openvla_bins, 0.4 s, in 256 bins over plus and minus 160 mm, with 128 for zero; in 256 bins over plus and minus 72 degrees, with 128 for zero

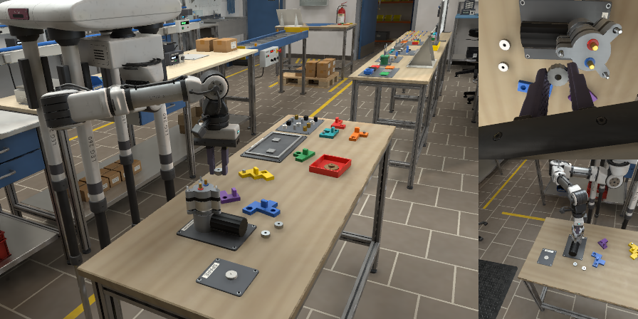R -54 27 1088, 3 93 38, -97 -5 22, 23. Base. Camera 628, -4 -92 -39

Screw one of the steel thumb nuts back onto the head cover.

93 125 166 128 116 123 42 128 128 128
